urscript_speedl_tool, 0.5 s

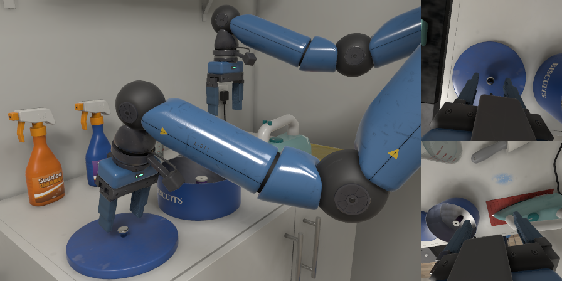R 39 163 927, 0 100 0, 65 0 76, 94. L -163 298 575, -25 94 23, 65 -1 76, 56. Camera 1217, 0 26 96, 100 1 0

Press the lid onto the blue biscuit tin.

speedl(in_tool([0.000, 0.000, 0.000, 0.00, 0.00, 0.00]), a=5) # right
rq_move(0) # right
speedl(in_tool([-0.007, 0.000, 0.039, 0.00, 0.00, 0.00]), a=5) # left
rq_move(224) # left
